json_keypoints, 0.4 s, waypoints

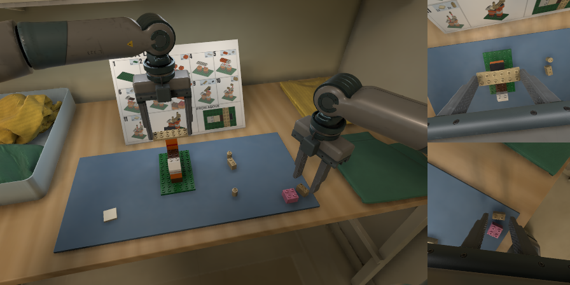R 502 -462 59, 0 0 -100, -90 -44 0, 47. L 645 -113 138, 0 0 -100, 10 -99 0, 95. Camera 94 -183 585, 74 -7 -67, -10 -100 -1
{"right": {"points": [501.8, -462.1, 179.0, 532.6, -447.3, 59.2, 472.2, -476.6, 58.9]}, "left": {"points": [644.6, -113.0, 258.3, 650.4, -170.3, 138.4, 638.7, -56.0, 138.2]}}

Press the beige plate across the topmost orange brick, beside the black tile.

{"right": {"points": [502.2, -462.4, 149.1, 532.9, -447.6, 29.3, 472.5, -476.9, 29.0]}, "left": {"points": [644.7, -113.0, 257.0, 649.6, -165.2, 137.0, 638.9, -60.8, 137.0]}}
